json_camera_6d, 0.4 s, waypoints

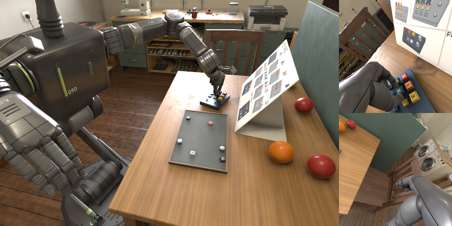R -198 88 349, 4 80 60, 87 27 -42, 96, tips 15 -12 123, 21 106 124, 4 106 125, -13 107 122, -28 104 102. L 239 -105 987, 4 80 60, -58 50 -64, 7, tips 15 -30 125, 16 -60 125, 7 -44 72, -10 -40 64, -21 -39 57. Camera 560, -4 -80 -60
{"right": {"position": [-0.198, 0.088, 0.349], "rotation": [0.498, -0.534, 0.684, 0.867, 0.273, -0.417], "gripper": 0.096, "thumb": [0.015, -0.012, 0.123], "index": [0.021, 0.106, 0.124], "middle": [0.004, 0.106, 0.125], "ring": [-0.013, 0.107, 0.122], "little": [-0.028, 0.104, 0.102]}, "left": {"position": [0.239, -0.105, 0.987], "rotation": [0.811, 0.324, -0.488, -0.584, 0.502, -0.638], "gripper": 0.007, "thumb": [0.015, -0.030, 0.125], "index": [0.016, -0.060, 0.125], "middle": [0.007, -0.044, 0.072], "ring": [-0.010, -0.040, 0.064], "little": [-0.021, -0.039, 0.057]}}

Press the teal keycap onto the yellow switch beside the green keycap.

{"right": {"position": [-0.198, 0.088, 0.349], "rotation": [0.501, -0.533, 0.682, 0.865, 0.275, -0.420], "gripper": 0.096, "thumb": [0.015, -0.012, 0.123], "index": [0.021, 0.106, 0.124], "middle": [0.004, 0.106, 0.125], "ring": [-0.013, 0.107, 0.122], "little": [-0.028, 0.104, 0.102]}, "left": {"position": [0.239, -0.113, 0.982], "rotation": [0.810, 0.325, -0.489, -0.586, 0.501, -0.637], "gripper": 0.000, "thumb": [0.015, -0.038, 0.125], "index": [0.016, -0.055, 0.126], "middle": [0.006, -0.044, 0.074], "ring": [-0.010, -0.040, 0.066], "little": [-0.021, -0.039, 0.059]}}
